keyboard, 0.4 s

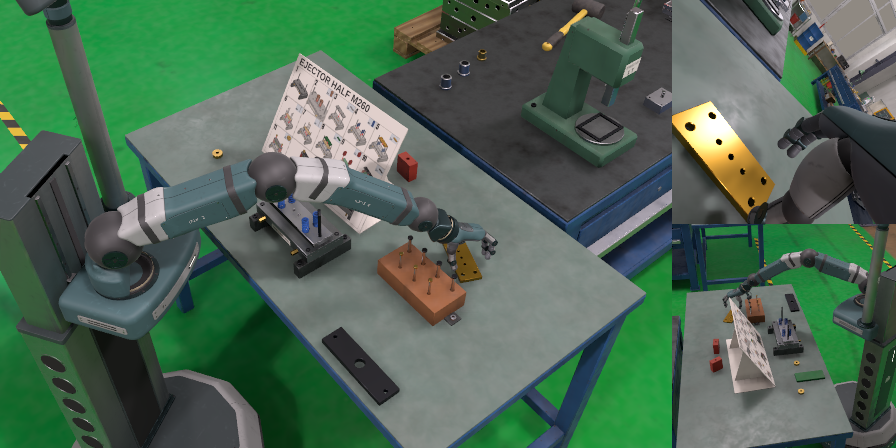R 311 1360 1180, 17 98 -9, 92 -13 36, 70, tips 15 4 124, 24 89 125, 7 89 125. Base. Camera 1411, 0 72 69, 100 1 0

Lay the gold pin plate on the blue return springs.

> a9 r1 w34 i5 e5 j7
